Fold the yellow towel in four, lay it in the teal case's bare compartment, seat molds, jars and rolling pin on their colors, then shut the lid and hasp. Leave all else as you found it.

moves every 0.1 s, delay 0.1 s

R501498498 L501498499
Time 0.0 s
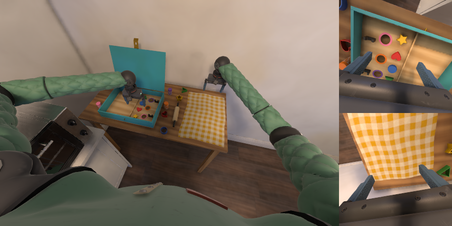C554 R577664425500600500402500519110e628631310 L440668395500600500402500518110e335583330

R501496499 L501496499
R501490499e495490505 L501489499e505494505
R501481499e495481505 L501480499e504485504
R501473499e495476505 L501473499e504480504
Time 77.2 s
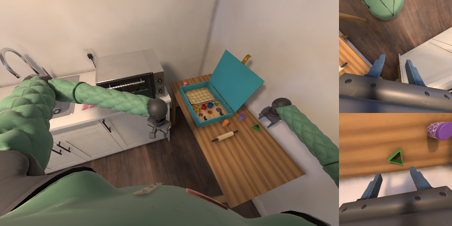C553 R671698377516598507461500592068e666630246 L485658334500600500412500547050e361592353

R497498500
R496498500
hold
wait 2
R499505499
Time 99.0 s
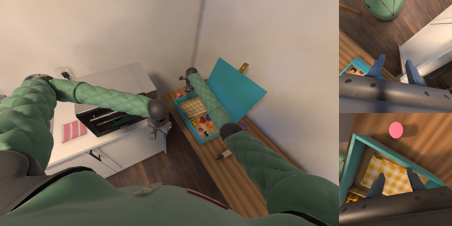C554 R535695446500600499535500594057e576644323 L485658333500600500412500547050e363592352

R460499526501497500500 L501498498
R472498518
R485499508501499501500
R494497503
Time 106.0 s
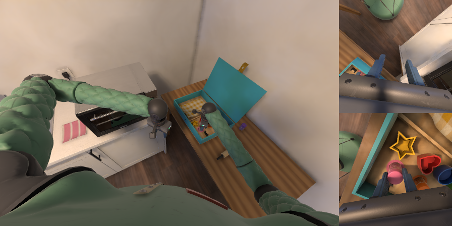C553 R557707372500600499532500595033e610673259 L485658334500600500412500547050e362592353

R501504499
hold
hold
hold
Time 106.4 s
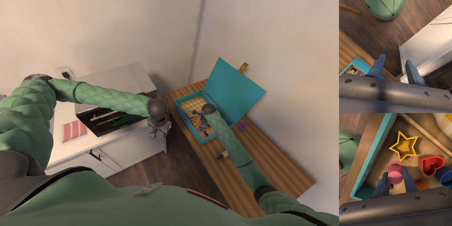C553 R558709372500600499532500595033e610673258 L485658334500600500412500547050e362592353

hold
R500498499500500500510
R500498499500500500508
hold
hold
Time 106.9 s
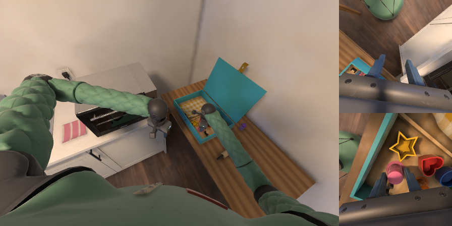C553 R557709372500600499532501595041e610673259 L485658334500600500412500547050e362592353

R501498498
R501497498
R501491499
R501479499e503496509
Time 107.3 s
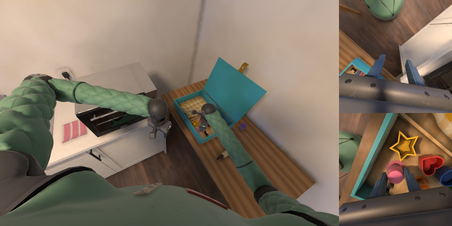C553 R557709372500600499532501595041e610673258 L485658334500600500412500547050e362592353

R505470498501497500503e509493510
R516470495501488499500e522488507
R528476491501478499504e536481503
R539486488501470498500e548474497
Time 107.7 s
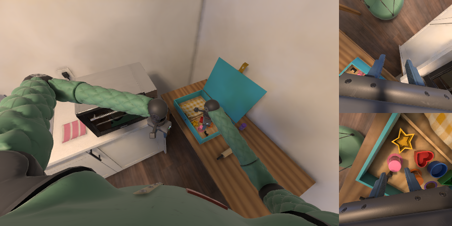C553 R561698371501600501521499598045e615671260 L485658333500600500412500547050e362592353

R546495486501464498500e554470491
R548499486501462498500e555467488
R547499486501462498505
R547498486501462498500
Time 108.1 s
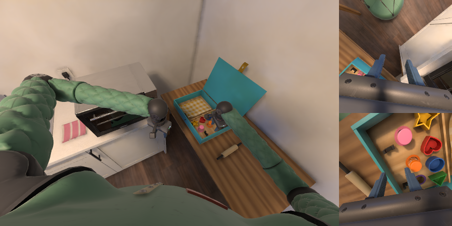C553 R579696366503600504470498595050e636659255 L485658334500600500412500547050e361592353

R545498486501463498500
R546497487502462498500
R545498486502462498505
R546498486501462498500
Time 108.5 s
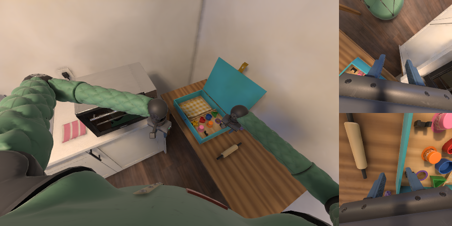C553 R598696360504600508425498566055e656643247 L485658334500600500412500547050e361592353

R545498489501462498500
R542498497502462498500
R539499506502462498500
R536498517502462499500
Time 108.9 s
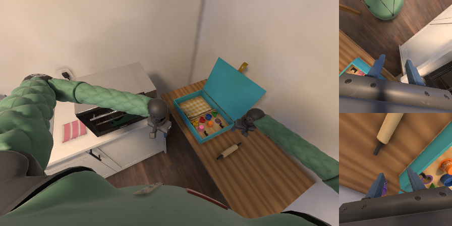C553 R616696358501599511402499517055e670626239 L485658334500600500412500547050e361592353

R533498525502462501500
R531498531503462501500
R530497532503463501500
R526498529503467500500
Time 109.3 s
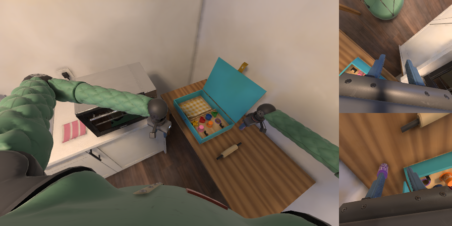C553 R630696369494599513407499464055e674618242 L485658334500600500412500547050e361592353

R522497524502473500500
R513497515502482500500
R505498506501491500500
R501498501
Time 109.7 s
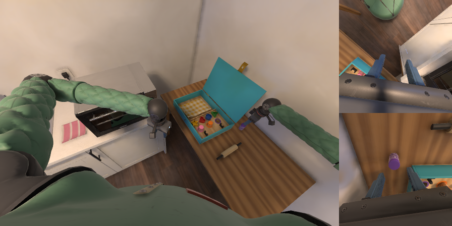C553 R638695377488598513424499435055e673617248 L485658333500600500412500547050e361592353

hold
hold
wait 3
R498498499
R497498500
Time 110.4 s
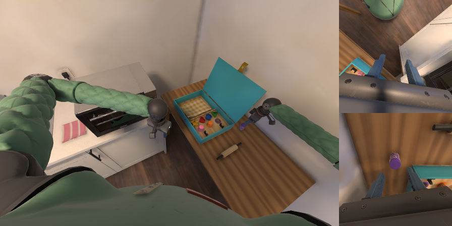C553 R639695378488599513425500434055e674617249 L485658334500600500412500547050e361592353

hold
hold
hold
R503502494
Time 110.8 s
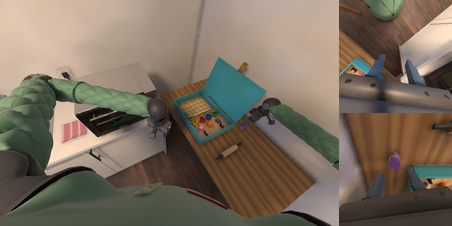C553 R638695378488599513425500434055e673617249 L485658334500600500412500547050e361592353

R507507491
R504515494
R499521501e492510510
R495526504
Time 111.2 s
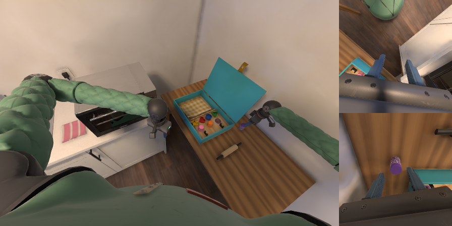C553 R640700376488598513425500434055e673617248 L485658334500600500412500547050e361592353

R494524505
R495518503
R497509502
R498503500
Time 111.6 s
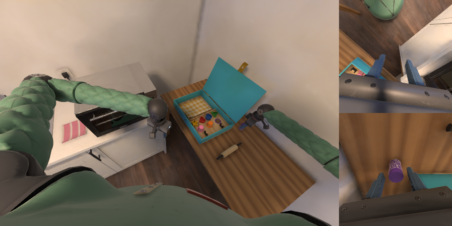C553 R639710378488599512425499434055e670622251 L485658333500600500412500547050e361592352

hold
hold
R499498499500500500471
hold
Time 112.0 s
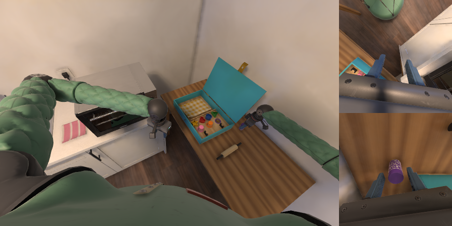C553 R638711378488598513425500434055e670622251 L485658334500600500412500547050e361592353

hold
hold
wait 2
R500498499500500500490
hold
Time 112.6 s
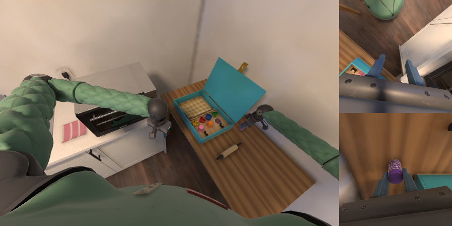C553 R638711378488598513425499434033e670622251 L485658334500600500412500547050e361592353

R499498499
hold
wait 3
R501490498
R502480495
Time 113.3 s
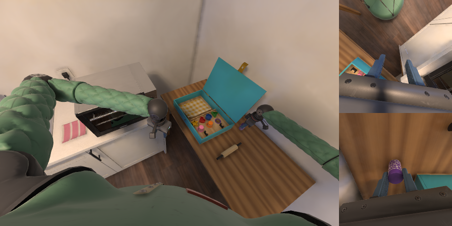C553 R638711378488599512425499434033e670622251 L485658334500600500412500547050e361592353

R505464492
R505453488
R496449481
R480457473500500500500
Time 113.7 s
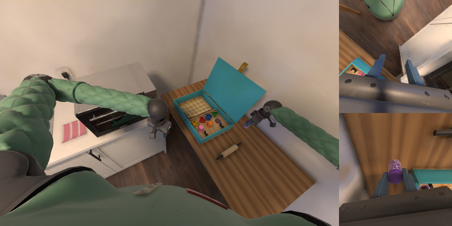C553 R640695374488598513425500434033e674616247 L485658333500600500412500547050e361592353

R464473467
R452489466
R445498477
R443500492
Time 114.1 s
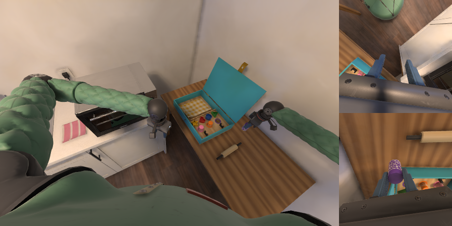C553 R625686362489599513425500434033e679609240 L484658334500600500412500547050e361592353

R450500518
R461500540
R465500551
R467501551
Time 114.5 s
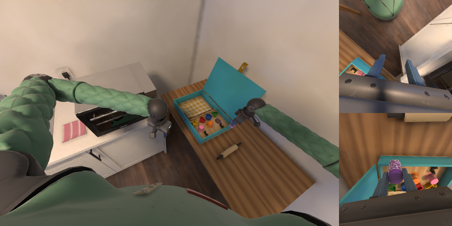C553 R606687372488599512425499434033e672620251 L485658334500600500412500547050e361592353

R470506545
R476513535
R485522522
R493527510
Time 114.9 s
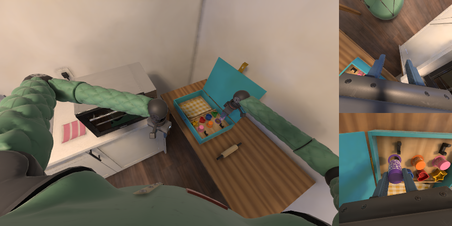C554 R595692389488599512425499434033e660630268 L485658333500600500412500547050e361592352

R498525503
R499518499
R500508498
R500502499
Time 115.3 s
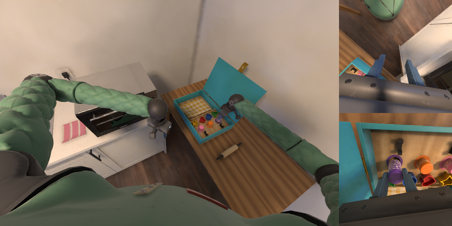C553 R594701391488599513425499434033e655634270 L485658333500600500412500547050e361592353

hold
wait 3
R500498499
R501498499
hold
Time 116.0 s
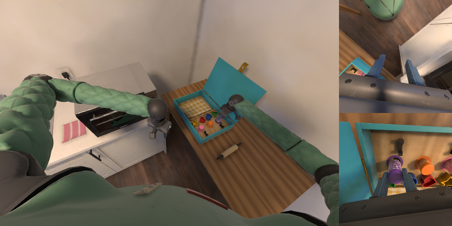C553 R595701391488599513425500434033e655634270 L485658333500600500412500547050e361592353

hold
hold
R499499499e498499506
R498502499
R498504499
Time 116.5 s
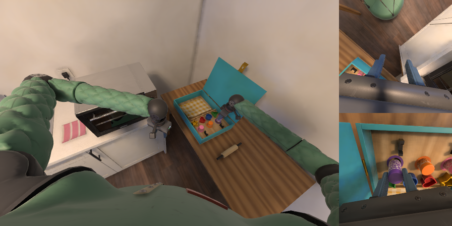C553 R595702391488598513425500434033e656634270 L485658333500600500412500547050e361592353

R498504499
R499503499
R499504499
R499505499
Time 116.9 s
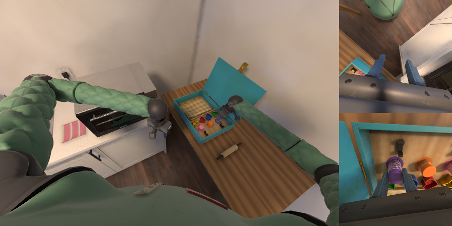C553 R594704391488599513425500434033e655634270 L485658333500600500412500547050e361592353

R499504499
R500504499
R500504500
R499504500
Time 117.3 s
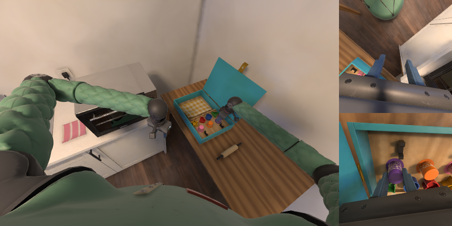C553 R594707391488599513425500434033e654635270 L485658333500600500412500547050e361592353

R499504499
R499504499
hold
hold
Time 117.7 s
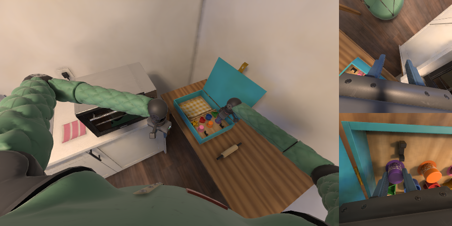C553 R594709391488599513425500434033e654636270 L485658333500600500412500547050e361592353

R500498499500500500510
R500498499500500500508
hold
R499498499
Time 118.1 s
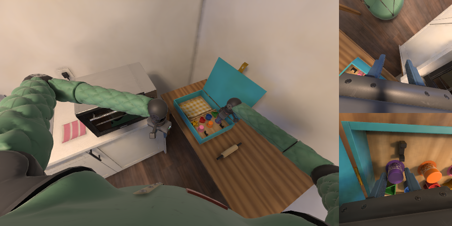C553 R594709391488599513425499434043e654636270 L485658333500600500412500547050e361592353

hold
R499497499
R499496499
R500486499
R500474499500500500503
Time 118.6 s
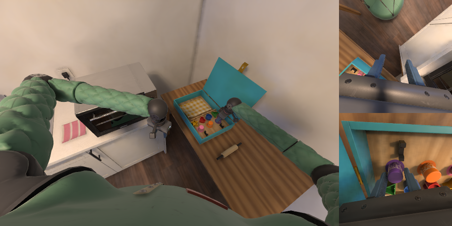C553 R594709391488599513425500434041e654636270 L485658333500600500412500547050e361592353

R501468492500507500500
R502471481499516499505
R504481468497525499500
R505491461497532499505
